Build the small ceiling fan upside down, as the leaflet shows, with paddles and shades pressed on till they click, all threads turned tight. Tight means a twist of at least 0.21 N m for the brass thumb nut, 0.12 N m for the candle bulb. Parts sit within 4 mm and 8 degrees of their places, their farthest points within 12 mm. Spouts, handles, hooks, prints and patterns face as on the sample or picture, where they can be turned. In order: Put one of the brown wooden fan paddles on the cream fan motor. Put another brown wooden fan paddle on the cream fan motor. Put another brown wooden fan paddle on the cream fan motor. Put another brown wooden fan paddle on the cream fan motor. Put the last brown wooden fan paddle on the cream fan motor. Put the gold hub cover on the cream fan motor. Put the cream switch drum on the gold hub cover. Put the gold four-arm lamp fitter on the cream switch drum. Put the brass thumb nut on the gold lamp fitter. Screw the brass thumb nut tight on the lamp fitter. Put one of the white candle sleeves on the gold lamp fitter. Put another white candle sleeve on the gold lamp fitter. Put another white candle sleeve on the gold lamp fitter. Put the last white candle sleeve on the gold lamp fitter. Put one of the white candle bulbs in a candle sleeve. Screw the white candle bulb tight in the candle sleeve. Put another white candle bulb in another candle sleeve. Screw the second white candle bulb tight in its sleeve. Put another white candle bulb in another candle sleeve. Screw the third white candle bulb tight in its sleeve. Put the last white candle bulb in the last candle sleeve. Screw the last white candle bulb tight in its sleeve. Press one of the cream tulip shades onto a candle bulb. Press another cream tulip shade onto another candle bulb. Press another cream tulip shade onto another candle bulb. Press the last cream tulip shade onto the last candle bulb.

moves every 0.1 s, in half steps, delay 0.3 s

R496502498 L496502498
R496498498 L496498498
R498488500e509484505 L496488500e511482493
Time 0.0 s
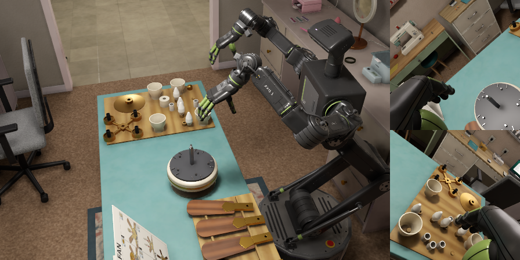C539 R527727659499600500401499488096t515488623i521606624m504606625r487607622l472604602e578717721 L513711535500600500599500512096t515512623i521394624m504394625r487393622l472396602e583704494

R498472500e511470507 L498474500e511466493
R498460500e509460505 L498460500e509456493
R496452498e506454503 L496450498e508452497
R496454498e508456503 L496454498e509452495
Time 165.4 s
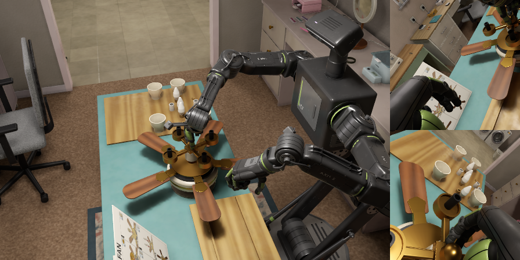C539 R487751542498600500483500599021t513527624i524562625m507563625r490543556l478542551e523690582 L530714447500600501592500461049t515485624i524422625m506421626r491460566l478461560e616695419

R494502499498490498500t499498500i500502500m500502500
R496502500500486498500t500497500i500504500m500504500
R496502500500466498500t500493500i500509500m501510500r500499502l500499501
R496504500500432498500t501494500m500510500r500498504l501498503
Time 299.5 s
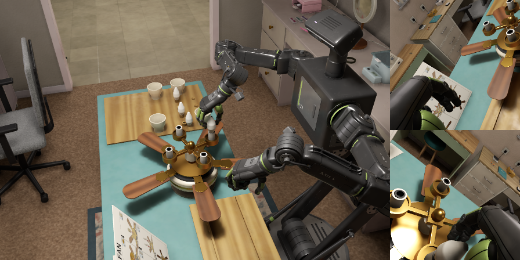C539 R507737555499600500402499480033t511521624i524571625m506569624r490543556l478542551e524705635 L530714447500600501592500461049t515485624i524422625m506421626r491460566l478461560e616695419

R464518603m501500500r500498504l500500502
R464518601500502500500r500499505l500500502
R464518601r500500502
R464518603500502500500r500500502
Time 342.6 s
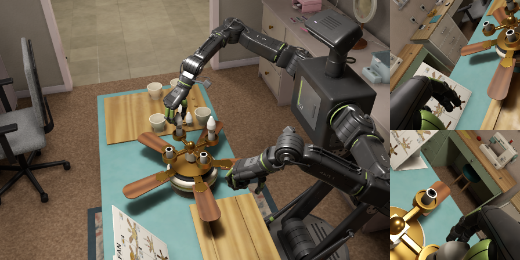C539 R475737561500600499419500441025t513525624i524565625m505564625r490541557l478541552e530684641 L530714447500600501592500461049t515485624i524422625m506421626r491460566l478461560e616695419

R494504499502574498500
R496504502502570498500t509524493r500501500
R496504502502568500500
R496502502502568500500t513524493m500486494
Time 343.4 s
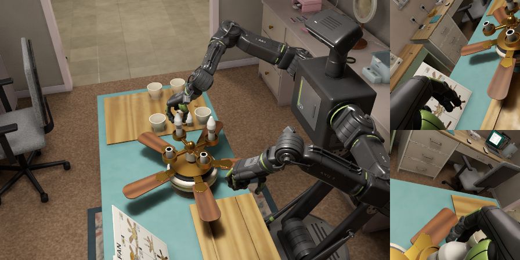C539 R475737562499600498413500550024t506526623i524563625m506565625r490543556l478542551e524678619 L530714447500600501592500461049t515485624i524422625m506421626r491460566l478461560e616695419

Rt519524493i497488496
Rt515518496i498491497m500491497
Rt505506499i499497499m500497499
Rt500499500i500501500m500501500
R496500496t500497500i500503500m500503500
R496496498t501495500i500505500m500505500
R496480498t505489501i500513500m500513500r500500503l501498504
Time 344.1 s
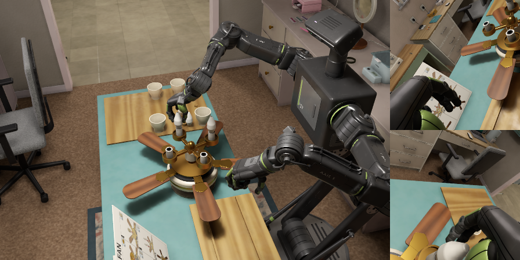C539 R475737562499600499417500555024t506525623i524564625m506564625r490543556l478542551e524677617 L530714447500600501592500461049t515485624i524422625m506421626r491460566l478461560e616695419

R496460500t507492501i500511500m500512500r500499504l500499503
R496436502t507496501i499506500m500507500r500498507l501498506
R496424504t504501500m500501500l500499503
R498438502t502501500m500499500r500501503l500500503
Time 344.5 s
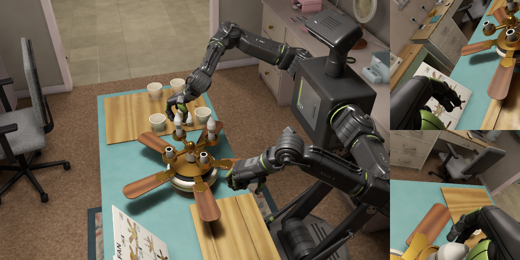C539 R475734561500600499417500556042t509517624i524574626m506574625r490543558l478541553e524675616 L530714447500600501592500461049t515485624i524422625m506421626r491460566l478461560e616695419

R496458502t501501500r500500502l500500502e518468504
R496482500r500500502e513476506
hold
R496504502t501500500r500499501l501500501
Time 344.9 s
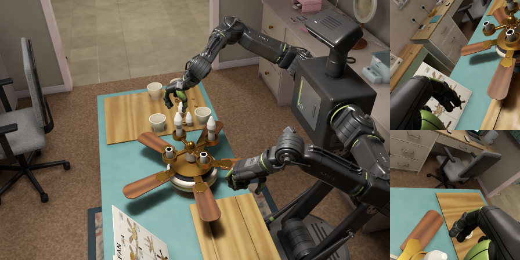C539 R475719561500600499417500556047t514516624i523577625m506578625r490542564l478540557e527670616 L531714447500600501592500461049t515485624i524422625m506421626r491460566l478461560e616695419

Rr500499501
hold
hold
hold
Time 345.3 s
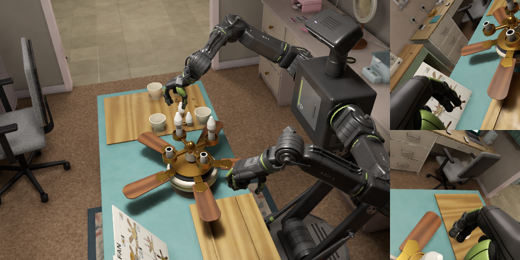C539 R475718561500600499417500556046t515516624i523577625m506578625r490541566l479539559e527669616 L530714447500600501592500461049t515485624i524422625m506421626r491460566l478461560e616695419

R498502500
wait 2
R496502502
hold
B500503505
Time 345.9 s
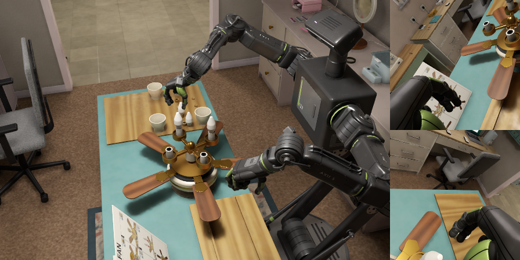C539 R475717561500600499417500556046t515516624i523577625m506578625r490540566l479539559e527669616 L530714447500600501592500461049t515485624i524422625m506421626r491460566l478461560e616695419

B501510519
B501519537
B501527551
B501530556
B501528553
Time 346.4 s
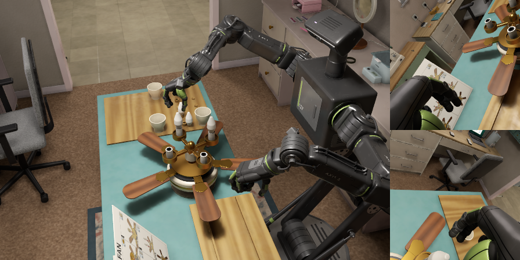C539 R475717555500600498415501553046t515516624i523577625m506578625r490540566l479539559e526669612 L534713442500600500594500465049t515485624i524422625m506421626r491460566l478461560e619695417

B501521541
B501511522
hold
hold
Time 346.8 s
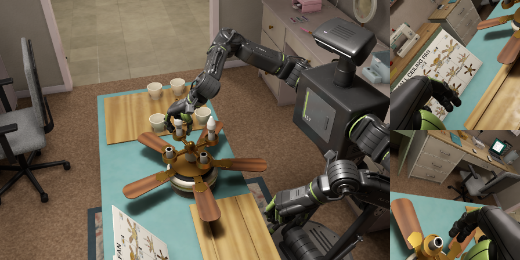C539 R480717517500600499408500538046t515516624i523577625m506578625r490540566l479539559e520669585 L557714416500600501598500480049t515485624i524422625m506421626r491460566l478461560e643695408

hold
hold
hold
hold
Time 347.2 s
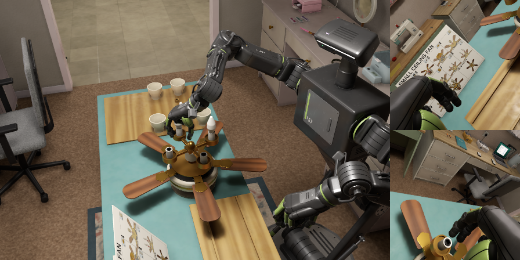C539 R480718515500600499407501537046t515516624i523577625m506578625r490540566l479539559e520669580 L559713415500600500598500482049t515485624i524422625m506421626r491460566l478461560e648695406

hold
hold
hold
R494500503t500499500i500501500m500501500
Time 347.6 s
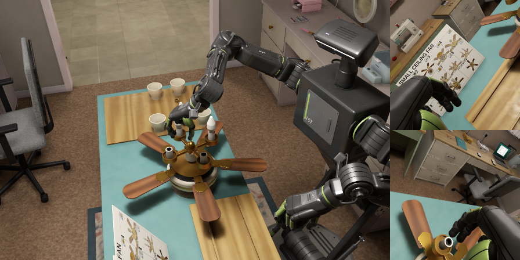C539 R481717514500600499407500536046t515516624i523577625m506578625r490540566l479539559e520669579 L560714414500600501598500482049t515485624i524422625m506421626r491460566l478461560e649695406

R491484511498502502500
R485470524494504503500
R468482555489510505500
R450504585483516508500
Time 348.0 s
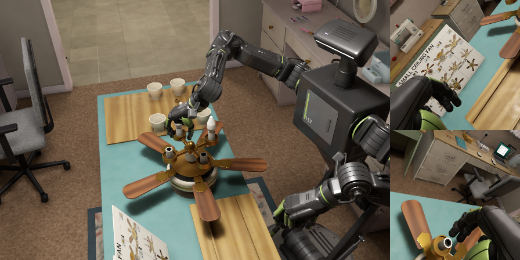C539 R480716515499600498407500537047t515516624i523578625m506578625r490540566l479539559e520668580 L559714414500600501598500482049t515485624i524422625m506421626r491460566l478461560e649695406

R444520600483520510500e506514603
R448528601485520508500e513516600
R455530598487520509500e515522596
R459534600487520509500e518528593
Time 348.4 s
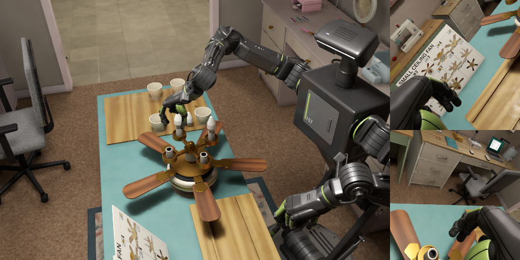C539 R472715531493599488412499547048t515515624i523578625m506579625r490540566l479539559e520671596 L559714414500600501598500482049t515485624i524422625m506421626r491460566l478461560e649695406

R463536600489520509500e522532589
R466538603493520509500e527532584
R470540603495520508500e529532578
R474540604495522506500e532534574
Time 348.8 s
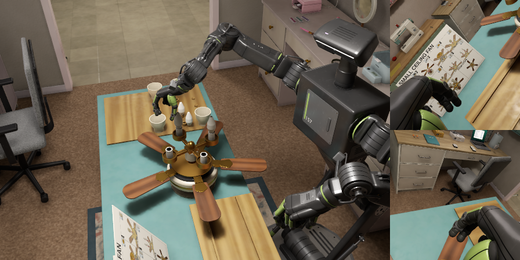C539 R464720549485597480418499558048t515515624i523578625m506579625r490540566l479539559e522675610 L560713414500600501598500482049t515485624i524422625m506421626r491460566l478461560e649695406

R478540604498522504500e535534568
R482540603498520502500e537534565
R488540603500520500500e539534561
R492542604502522498500
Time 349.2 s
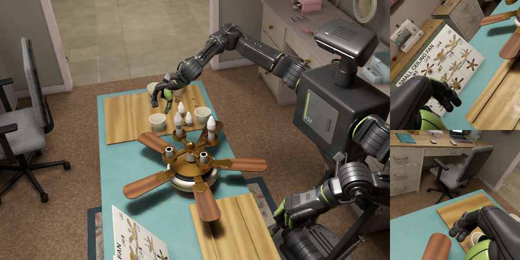C539 R458728572477595479429498570048t515515624i523578625m506579625r490540566l479539559e527683625 L559713414500600501598500482049t515485624i524422625m506421626r491460566l478461560e649695406

R497542602502522498500
R500542605504522496500
R506544603505522492500
R511546600505522491500
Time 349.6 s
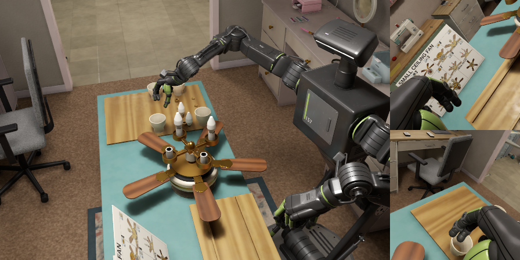C539 R457737597474595484442498581048t515515624i523578625m506579625r490540566l479539559e535692638 L560714414500600501598500482049t515485624i524422625m506421626r491460566l478461560e649695406

R513546598505520489500
R517546599506520487500
R521548597506520485500
R523554595504520484500
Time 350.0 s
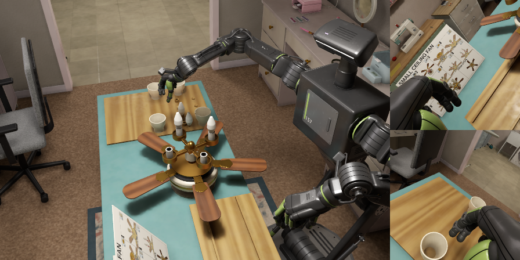C539 R459745617477597490454498589048t515515624i523578625m506579625r490540566l479539559e539697644 L559714414500600501598500482049t515485624i524422625m506421626r491460566l478461560e649695406

R526556589504518482500
R529562586504518480500
R526572575504516482500
R522576559504512486500
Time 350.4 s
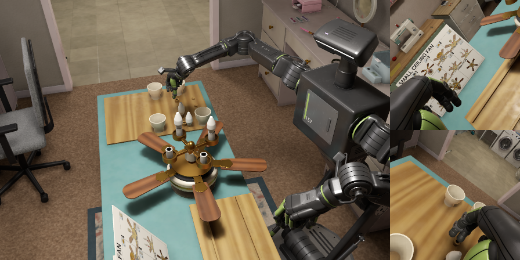C539 R466757640489599496469500595048t515515624i523578625m506579625r490540566l479539559e546702649 L560714414500600501598500482049t515485624i524422625m506421626r491460566l478461560e649695406

R512566536501508492500
R502550514
R496528502
R496512500
